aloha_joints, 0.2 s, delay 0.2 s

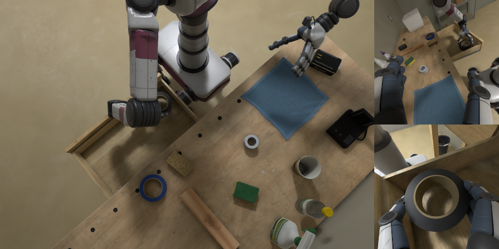R joints 72 38 -20 100 -93 77 59, 184 -364 66, 28 72 -64, 93 -36 0, 107, tips 0 -63 146, 23 59 148, 0 62 147, -23 60 147. L joints 125 40 36 111 20 -35 -52, 463 48 435, -5 -89 -46, -87 26 -41, 126, tips 0 76 145, 23 -74 147, 0 -74 147, -23 -74 147. Torso joints 318. Camera 554 -487 1306, -16 13 -98, 66 75 -1
[2.181, 0.690, 0.622, 1.933, 0.346, -0.617, -0.902, 1.00, 0.000, 0.076, 0.145, 0.023, -0.074, 0.147, 0.000, -0.074, 0.147, -0.023, -0.074, 0.147, 1.258, 0.666, -0.344, 1.740, -1.618, 1.352, 1.023, 0.85, 0.000, -0.063, 0.146, 0.023, 0.059, 0.148, 0.000, 0.062, 0.147, -0.023, 0.060, 0.147, 0.318]

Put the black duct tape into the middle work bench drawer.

[2.180, 0.690, 0.622, 1.933, 0.346, -0.617, -0.902, 1.00, 0.000, 0.076, 0.145, 0.023, -0.074, 0.147, 0.000, -0.074, 0.147, -0.023, -0.074, 0.147, 1.159, 0.657, -0.271, 1.641, -1.592, 1.340, 1.047, 0.73, 0.000, -0.037, 0.148, 0.023, 0.046, 0.149, 0.000, 0.045, 0.149, -0.023, 0.046, 0.148, 0.318]
